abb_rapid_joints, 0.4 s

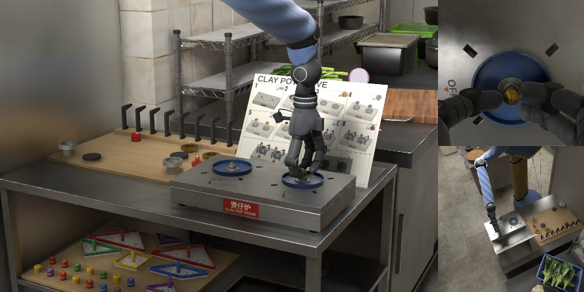R joints 106 98 -137 66 -61 10 94, 311 -1056 873, -1 0 -100, 85 -53 -1, 20, tips 0 -22 158, 15 21 160, -15 21 160. Torso joints 872. Base. Camera -1323 -909 1450, 96 4 -29, 4 -100 -2
MoveAbsJ [106.3,97.8,-137.0,65.9,-60.8,9.7,93.6], vmax, fine, tool0;
g_MoveTo 20.2;
Set_thumb [0.0,-21.9,158.4];
Set_index [15.2,20.6,159.9];
Set_middle [-15.2,21.0,159.7];
Set_torso [872.3];
Set_base [0.0,0.0,0.0];

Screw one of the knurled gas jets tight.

MoveAbsJ [101.4,97.2,-133.9,66.1,-59.1,10.8,49.4], vmax, fine, tool0;
Set_thumb [0.0,-22.3,157.8];
Set_index [15.2,20.7,159.7];
Set_middle [-15.2,21.2,159.6];
